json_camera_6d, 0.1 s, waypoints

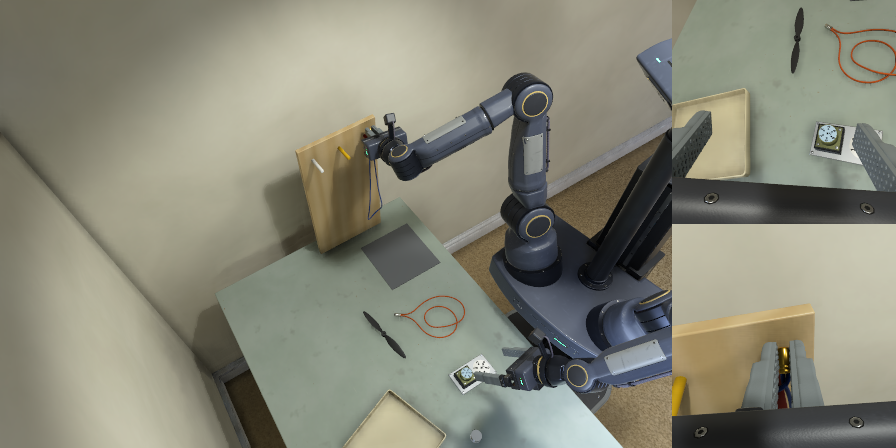R 100 -260 1366, -31 -50 81, 93 -35 14, 8. L 379 335 1167, -58 13 80, 74 -32 59, 110. Base. Camera 1425, -11 -60 -79
{"right": {"position": [0.100, -0.260, 1.366], "rotation": [-0.217, -0.792, -0.570, 0.926, -0.352, 0.138], "gripper": 0.008}, "left": {"position": [0.379, 0.335, 1.167], "rotation": [-0.332, -0.939, -0.091, 0.742, -0.319, 0.589], "gripper": 0.110}, "base": [0.000, 0.000, 0.000]}

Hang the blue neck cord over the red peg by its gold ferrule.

{"right": {"position": [0.099, -0.260, 1.366], "rotation": [-0.217, -0.791, -0.572, 0.926, -0.352, 0.136], "gripper": 0.036}, "left": {"position": [0.379, 0.335, 1.167], "rotation": [-0.331, -0.939, -0.091, 0.742, -0.319, 0.590], "gripper": 0.110}, "base": [0.000, 0.000, 0.000]}
